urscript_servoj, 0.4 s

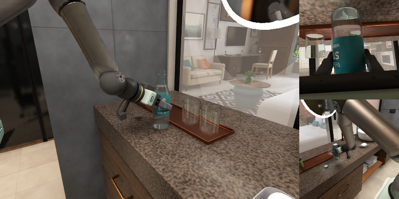R joints -25 48 -41 122 152 53 -140, 647 -44 102, 86 9 -50, -11 99 0, 63. Torso joints 522. Camera 286 -545 318, 50 81 -30, 85 -53 -1
servoj([-0.4403, 0.8417, -0.7079, 2.1334, 2.6464, 0.9330, -2.4515])
rq_move(108)
set_torso([0.522])

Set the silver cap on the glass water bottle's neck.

servoj([-0.4329, 0.8751, -0.6964, 2.1287, 2.6726, 0.9568, -2.4627])
rq_move(132)
